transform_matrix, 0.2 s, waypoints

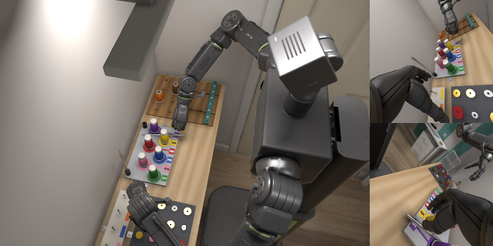R 403 -199 105, 17 1 -99, -13 99 -2, 24, tips 13 21 104, 18 58 106, 3 58 105, -10 58 102, -23 60 92. L 451 188 196, 0 0 -100, -57 82 0, 81, tips 13 10 103, 18 -89 104, 3 -89 105, -11 -90 102, -24 -88 86. Base. Camera 236 504 1201, 12 -54 -83, -98 -21 0
right matrix: -0.976 -0.130 0.172 0.403 -0.131 0.991 0.007 -0.199 -0.172 -0.015 -0.985 0.105; gripper: 0.024; thumb: 0.013 0.021 0.104; index: 0.018 0.058 0.106; middle: 0.003 0.058 0.105; ring: -0.010 0.058 0.102; little: -0.023 0.060 0.092
left matrix: -0.819 -0.574 -0.002 0.451 -0.574 0.819 0.003 0.188 0.001 0.003 -1.000 0.196; gripper: 0.081; thumb: 0.013 0.010 0.103; index: 0.018 -0.089 0.104; middle: 0.003 -0.089 0.105; ring: -0.011 -0.090 0.102; little: -0.024 -0.088 0.086
base: 0.000 0.000 0.000

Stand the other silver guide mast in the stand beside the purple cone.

right matrix: -0.983 -0.183 0.022 0.398 -0.183 0.983 0.002 -0.196 -0.022 -0.002 -1.000 0.072; thumb: 0.013 0.021 0.105; ring: -0.011 0.059 0.102; little: -0.023 0.059 0.092
left matrix: -0.819 -0.574 -0.003 0.452 -0.574 0.819 0.002 0.188 0.002 0.003 -1.000 0.196
